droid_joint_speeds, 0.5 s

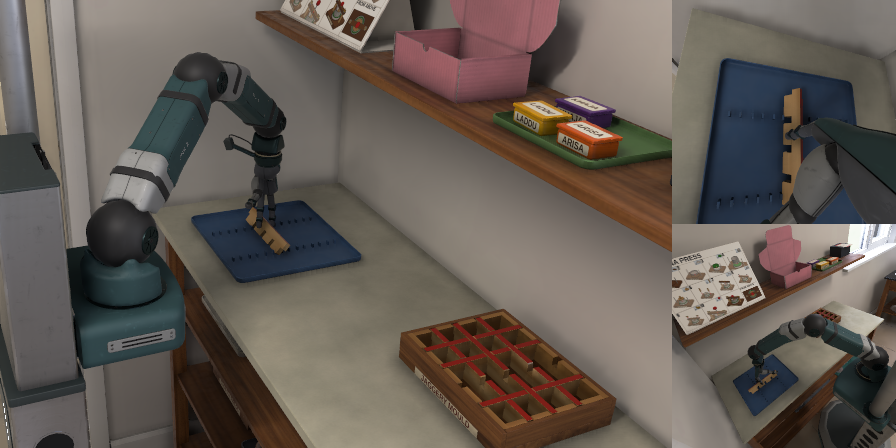R joints -43 48 77 55 -7, 457 387 72, -39 -46 -80, 52 61 -60, 96, tips 15 -36 106, 26 116 120, 4 149 105. Torso joints 616. Base. Camera -215 -1279 908, 42 80 -42, 89 -45 5

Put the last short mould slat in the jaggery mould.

[-0.02, -0.05, 0.06, -0.01, 0.02, 0.00, 0.000, 0.000, 0.000, 0.000, -0.004, 0.003, 0.000, 0.000, 0.000, 0.000, 0.000, 0.000, 0.000]
